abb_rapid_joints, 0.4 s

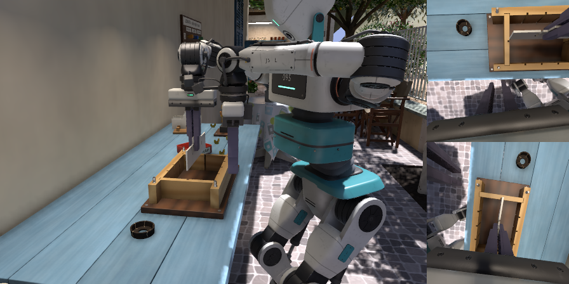R joints 108 -1 -99 67 -70 88 7, 483 54 144, 0 1 -100, 86 -51 0, 3. L joints 112 49 -102 108 104 -90 34, 431 223 131, 0 0 -100, -39 -92 0, 21. Torso joints 286. Base. Camera 727 921 403, -32 -91 -26, -94 33 -1
T_ROB_R: MoveAbsJ [108.1,-1.0,-99.3,67.2,-69.5,88.0,6.9], vmax, fine, tool0;
T_ROB_R: g_MoveTo 3.5;
T_ROB_L: MoveAbsJ [111.5,49.4,-102.4,108.2,104.4,-89.9,33.9], vmax, fine, tool0;
T_ROB_L: g_MoveTo 21.1;
Set_torso [286.1];
Set_base [0.0,0.0,0.0];

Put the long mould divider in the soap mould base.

T_ROB_R: MoveAbsJ [107.5,-1.0,-99.6,67.5,-69.9,87.5,7.0], vmax, fine, tool0;
T_ROB_R: g_MoveTo 0.1;
Set_base [0.1,-0.1,0.0];
